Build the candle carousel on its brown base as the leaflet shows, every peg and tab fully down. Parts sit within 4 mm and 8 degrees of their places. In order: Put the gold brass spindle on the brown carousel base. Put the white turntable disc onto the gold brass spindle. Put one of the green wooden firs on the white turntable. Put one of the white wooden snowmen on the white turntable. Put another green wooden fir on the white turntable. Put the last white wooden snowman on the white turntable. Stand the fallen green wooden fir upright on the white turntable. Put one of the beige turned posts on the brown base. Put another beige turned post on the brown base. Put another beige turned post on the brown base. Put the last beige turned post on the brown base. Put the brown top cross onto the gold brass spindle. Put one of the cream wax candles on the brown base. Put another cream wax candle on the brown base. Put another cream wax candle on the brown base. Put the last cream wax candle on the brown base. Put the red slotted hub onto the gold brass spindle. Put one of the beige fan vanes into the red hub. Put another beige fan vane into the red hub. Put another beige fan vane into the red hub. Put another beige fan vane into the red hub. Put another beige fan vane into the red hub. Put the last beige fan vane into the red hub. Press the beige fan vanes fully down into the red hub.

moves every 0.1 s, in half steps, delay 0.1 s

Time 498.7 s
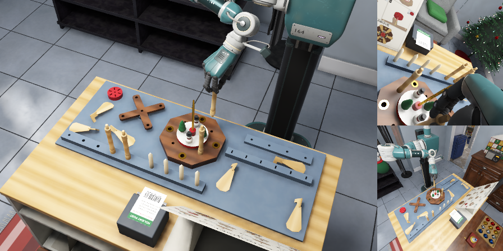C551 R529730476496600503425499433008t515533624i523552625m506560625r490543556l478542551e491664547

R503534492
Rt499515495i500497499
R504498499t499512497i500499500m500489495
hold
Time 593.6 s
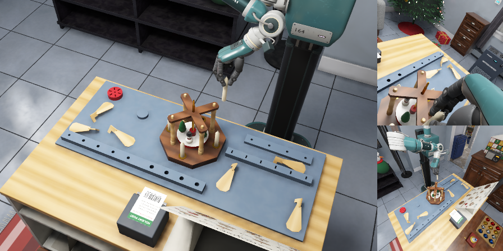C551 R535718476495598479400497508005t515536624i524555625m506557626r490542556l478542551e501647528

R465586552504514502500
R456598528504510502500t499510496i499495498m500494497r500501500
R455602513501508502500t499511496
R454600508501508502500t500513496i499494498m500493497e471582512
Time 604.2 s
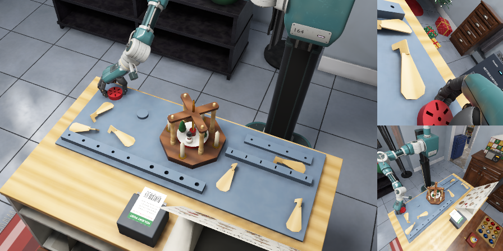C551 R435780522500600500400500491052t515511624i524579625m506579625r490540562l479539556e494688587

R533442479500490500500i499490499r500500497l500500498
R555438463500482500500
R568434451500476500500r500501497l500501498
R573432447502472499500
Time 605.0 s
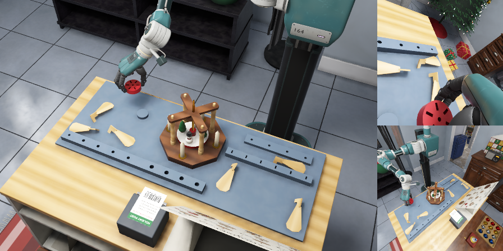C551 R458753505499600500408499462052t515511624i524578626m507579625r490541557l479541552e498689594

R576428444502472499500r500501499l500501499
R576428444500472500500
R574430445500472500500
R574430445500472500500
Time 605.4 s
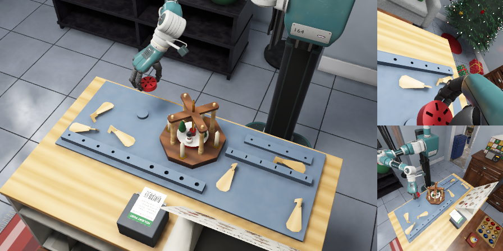C551 R473738494499600500417500444052t515511624i524578626m507579625r490542556l478542551e496687591

R577432443499472498500
R580436443500472497500
R583444440502472499500
R588456436500472500500
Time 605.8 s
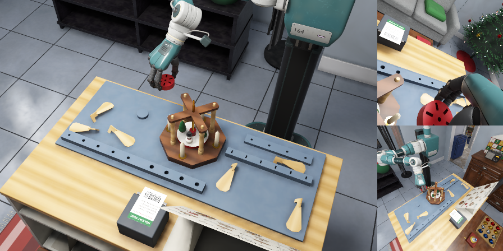C551 R489724482500600500430500428052t515511624i524578626m507579625r490542556l478542551e492684582

R591474434500472500500e485472431
R588490436500474500500
R570508449500480500500
R547520469500486500500
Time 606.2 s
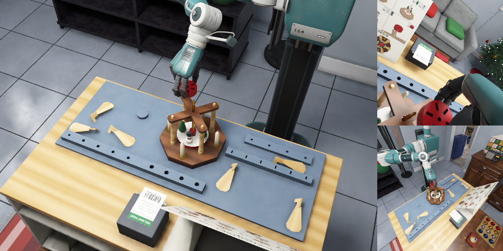C551 R507720468500600501446500416052t515511624i524578626m507579625r490542556l478542551e489679566

R524516487
hold
R503500500497500500500
R503498500
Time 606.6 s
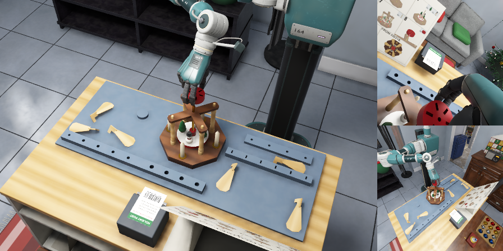C551 R511723466500600501449500414052t515511624i524578626m507579625r490542556l478542551e488678561

hold
R503498500
R502502499501500504500
R502506496501498507500
R503510497501498507500
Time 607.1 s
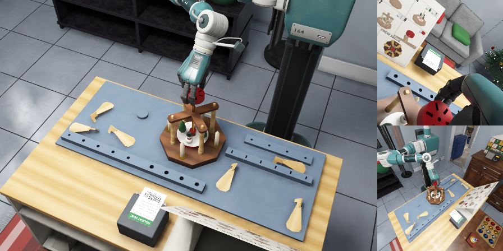C551 R511723465499600500449499414052t515511624i524578626m507579625r490542556l478542551e488678561

R503510500
R501510502500500503500
R501510502
R503512500
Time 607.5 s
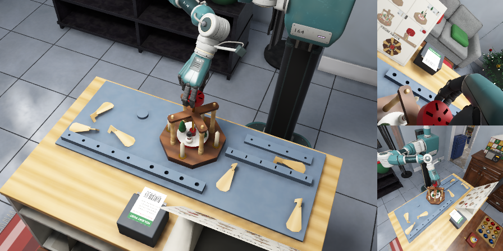C551 R511725465495600500450498413052t515511624i524578626m507579625r490542556l478542551e488679560

R503498500t500519498i500491499m499490497r500501500
hold
hold
hold
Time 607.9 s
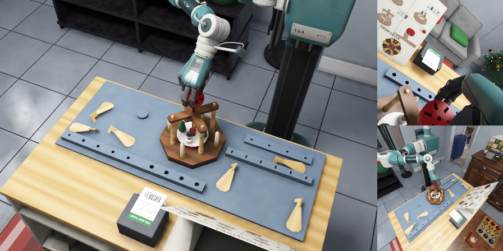C551 R511725465495600500450498413052t514511624i525578626m506579625r490543556l478542551e488679560

hold
hold
R504490502
R503484503
R503486503
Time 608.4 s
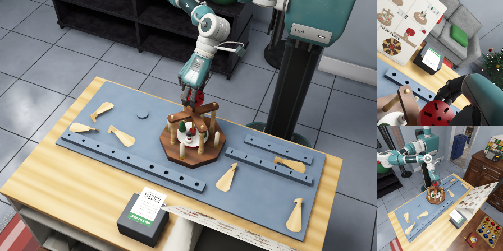C551 R511725465495600500450498413052t514511624i525578626m506578625r490543556l478542551e488679560

hold
hold
hold
R503500500496502493500
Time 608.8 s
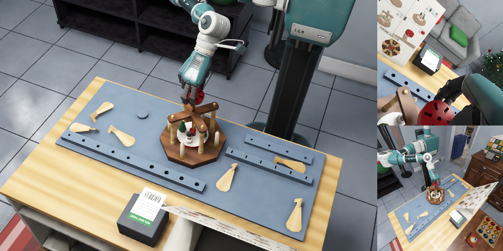C551 R511723465495600500450498413052t514511624i525578626m506578625r490543556l478542551e488678560

R500504503492504478500
R497510505489504472500
R498512504490504477500
R501510502494502487500
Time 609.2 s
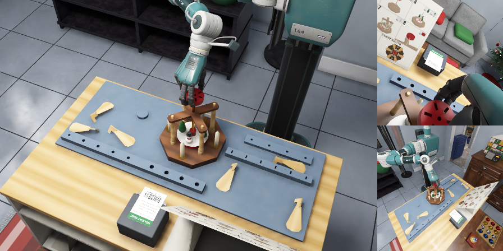C551 R510725465509599495448501415052t514511624i525578626m506579625r490543556l478542551e488680565

R503510500
R503512500
R503498500
hold
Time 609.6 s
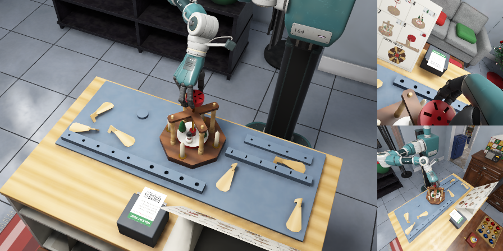C551 R511726465513599493447501415052t514511624i525578626m506578624r490543556l478542551e489681567

R503498500
Rt502519498i498491499m501491498
hold
R504498502
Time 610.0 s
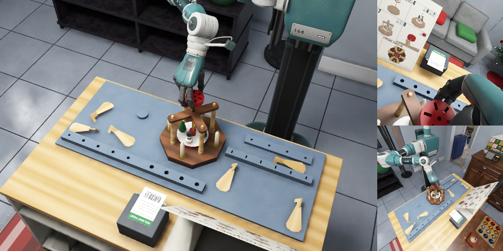C551 R510726465513599493447501415052t514511624i524578626m506579625r490543556l478542551e489681567

hold
R504494502
R504486502498500501500
R504484502
hold
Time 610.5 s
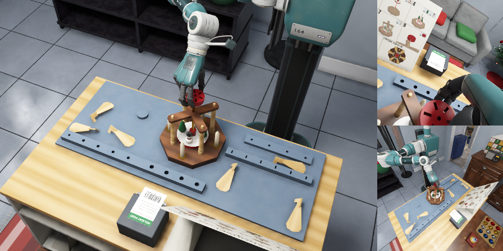C551 R511725465513599493447501415052t515511624i524578626m506579625r490543556l478542551e489681567

hold
hold
R501502502499500496500
R498506501496498493500
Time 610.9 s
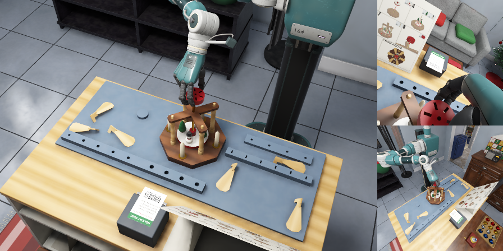C551 R511724465513599492447500415052t515511624i524578626m506579625r490543556l478542551e489681567

R497508503496498493500
R500510503499500496500
R503510500
R504510499
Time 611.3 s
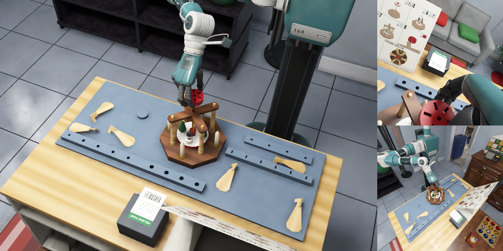C551 R510726465517598491448501415052t515511624i524578626m506579625r490543556l478542551e489682569

R504510499
R504510502
R504510502
R501510502
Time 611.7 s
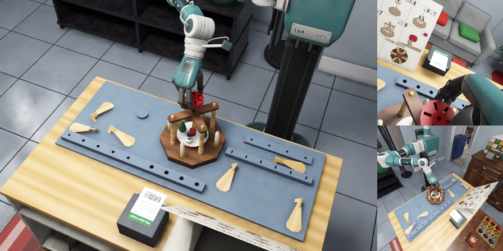C551 R510728465517598491448501415052t515511624i524578626m506579625r490543556l478542551e489682569

R503510500
R503510500
R504510502
R504510502
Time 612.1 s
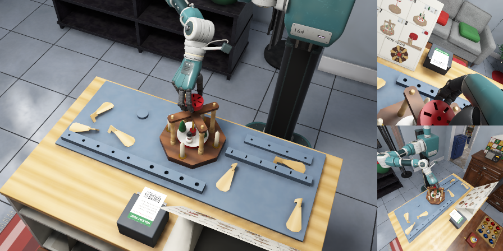C551 R510730465517598491447501415052t515511624i524578626m506579625r490543556l478542551e489683569

R503510500
R503510500
R501508502
R503498500
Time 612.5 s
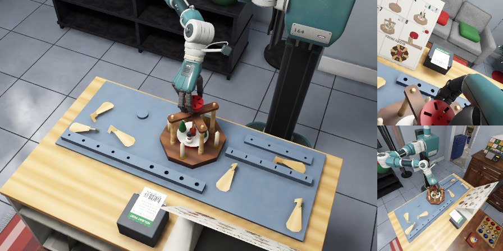C551 R510732465517598490448501415052t515511624i524578626m506578625r490543556l478542551e489683569

R503498500
hold
hold
hold
hold
